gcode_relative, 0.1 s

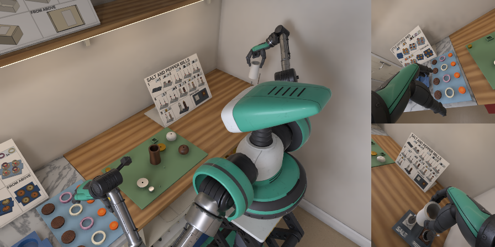R 448 -640 274, -7 18 -98, 94 35 0, 45, tips 15 12 124, 24 71 125, 7 73 125, -10 43 55, -22 42 50. L 342 480 239, 0 0 -100, -96 -26 0, 96, tips 15 12 123, 21 -106 124, 4 -106 125, -13 -107 122, -28 -104 102. Base. Camera -231 654 1037, 52 -55 -65, -73 -69 0

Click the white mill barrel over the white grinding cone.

T1 G91 G1 X0.3 Y0.2 Z-0.4 A0.1 B0.0 C-0.2 S30.2
T1 M100 (thumb) -0.1 -4.5 2.5
T1 M100 (index) 0.1 2.5 1.3
T1 M100 (middle) 0.2 1.9 1.0
